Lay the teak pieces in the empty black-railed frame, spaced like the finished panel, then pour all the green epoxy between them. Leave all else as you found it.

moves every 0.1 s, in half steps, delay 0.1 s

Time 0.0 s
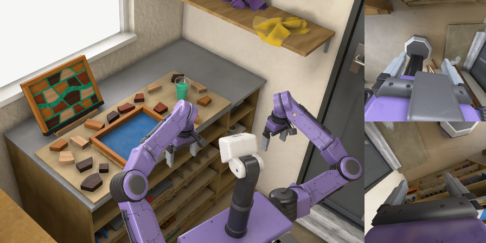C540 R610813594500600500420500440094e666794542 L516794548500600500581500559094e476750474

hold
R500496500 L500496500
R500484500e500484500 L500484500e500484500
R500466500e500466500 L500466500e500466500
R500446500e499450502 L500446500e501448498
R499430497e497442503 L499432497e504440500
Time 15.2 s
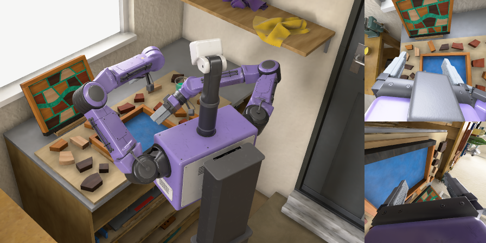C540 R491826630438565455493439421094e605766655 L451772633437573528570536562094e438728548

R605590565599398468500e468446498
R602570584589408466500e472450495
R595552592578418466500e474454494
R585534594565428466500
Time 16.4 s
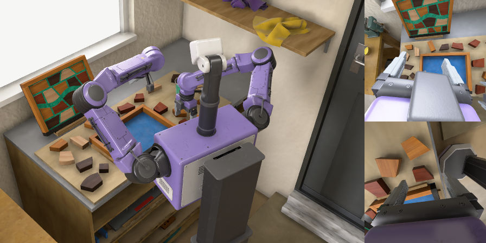C540 R521841658500600500565500424094e598751654 L451772633437573528570536562094e438727548

hold
R499504504500498500497
R500510506500496500500
R500522506
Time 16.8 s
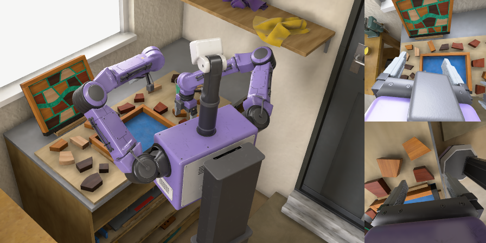C540 R521842658500600500566500425091e597752654 L451772633437573528570536562094e438727548

R500530504500496500497
R499536502
R500536500500498500497
R500530500
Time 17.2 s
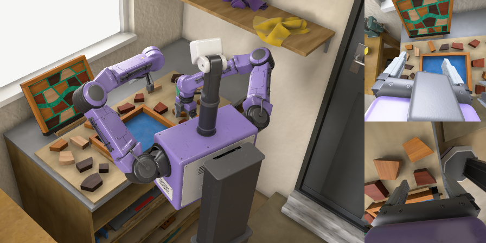C540 R521847659500600500567500426085e596754655 L451772633437573528570536562094e438727548

R500520500500500500497
R500510500
R500504500502500501497
hold
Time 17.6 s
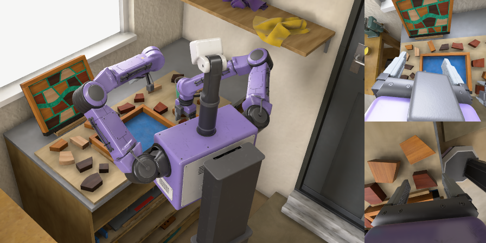C540 R521849659500600500567500426079e595755655 L451772633437573528570536562094e438727548

R500500500500500500497
hold
R500500500500500500497
hold
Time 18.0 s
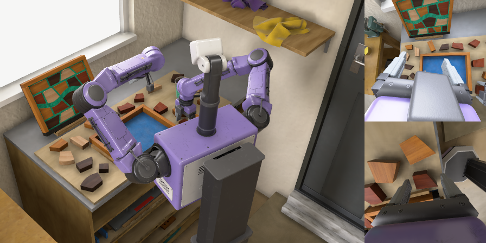C540 R521849659500600500567500426073e595755655 L451772633437573528570536562094e438727548

R501500498500500500497
hold
R500500500500500500497
hold
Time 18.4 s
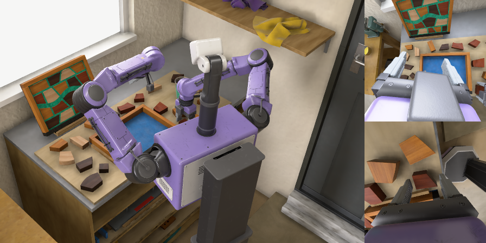C540 R521849659500600500567500426067e595755655 L451772633437573528570536562094e438727548

R500500500500500500497
hold
R500500500500500500497
hold
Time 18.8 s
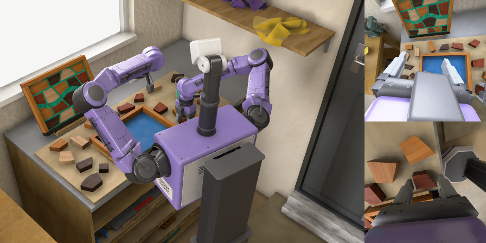C540 R521850659500600500567500426061e595755655 L451772633437573528570536562094e438727548

R500500500500500500497
hold
R500500500500500500497
hold
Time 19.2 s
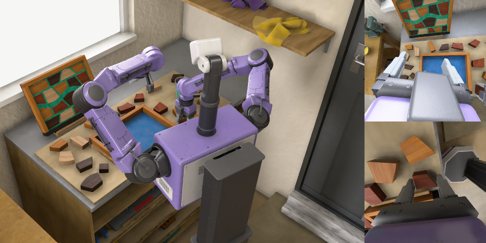C540 R521850659500600500567500426055e595755655 L451772633437573528570536562094e438727548

R500498500500500500497
hold
R500498500500500500497
hold
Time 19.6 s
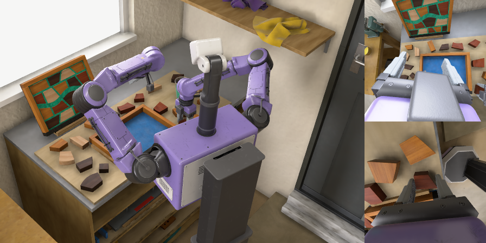C540 R521849659500600500567500426051e595754655 L451772633437573528570536562094e438727548

R500500500500500500497
hold
R500498500 L499502497499502497500
R501486498e509502499 L493514486487510490500
R501470498 L481534471473522481500
R499448497 L463566447458540477500e423562461
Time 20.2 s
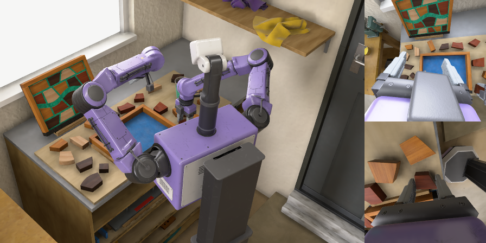C540 R521849659500600500567500426050e596754655 L451773632440575528572536559094e435729547

R496432499500498500500 L447596427448556475497e404588443
R488430491500486500500 L434628411443570475500e396612426
R478440479500470500500 L427652402443580475497e401630413
R465460463500446500500 L426670400446588474500e414642403
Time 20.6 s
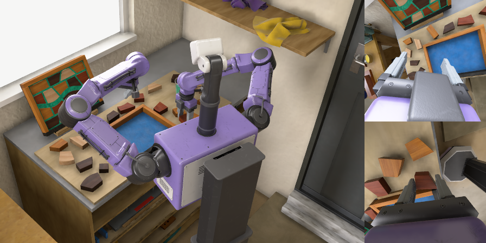C540 R521839659500600500570500428050e598751653 L442789621458589520590537523088e419745537

R453478449500426500500 L427680398450592474497e433642394
R443492438500408500500 L427680398455594472500e454630387
R437498432500400500500 L427674398461594469497e474612391
R434500428500396500500 L430656401468594466500e489594397
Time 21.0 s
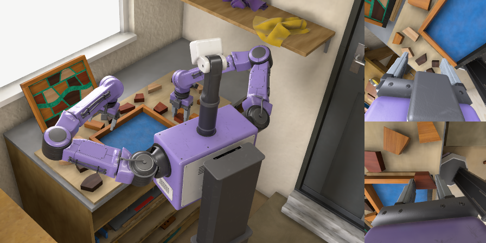C540 R513835651500600500592500462050e591751654 L430817605480597510592522468082e410767520

R434500428500394500500 L434632405475590466497
R434500428499394502500 L443600421482576476500
R434502428499392502500e426526503 L455568439490558487497
R437502432499396502500e429528500 L472538463495536496500
